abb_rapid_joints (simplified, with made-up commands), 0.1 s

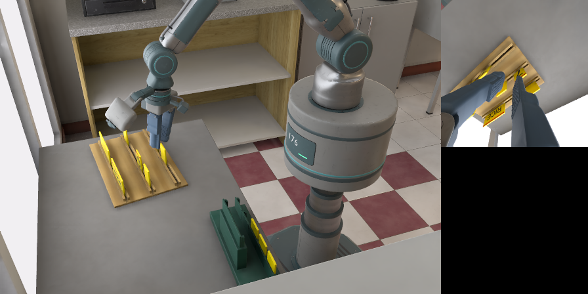R joints 9 36 102 1 34 52, 613 -85 146, 14 -1 -99, 87 49 12, 20. Torso joints 250. Camera 952 897 862, -39 -71 -58, -87 49 -1
MoveAbsJ [8.5,35.6,101.9,1.0,34.2,51.6], v10, fine, tool0;
g_MoveTo 20.0;
Set_torso [249.7];

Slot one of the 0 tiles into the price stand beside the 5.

MoveAbsJ [12.6,42.8,87.7,-0.7,47.4,70.7], v600, fine, tool0;
